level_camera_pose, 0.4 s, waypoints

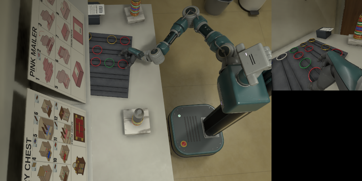R 40 1466 759, -62 72 -31, -44 0 90, 51, tips 15 2 125, 15 92 126, 6 43 74, -10 40 66, -21 39 60. Base. Camera 1514, 7 93 37, 100 -8 0
R510866440438572469456500590051t500500500i500500500m500500500r500500500l500500500 B500500500

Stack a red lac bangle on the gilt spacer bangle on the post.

R511872439438572469456500590042t500508500i500493500m500500497r500501498l500501498
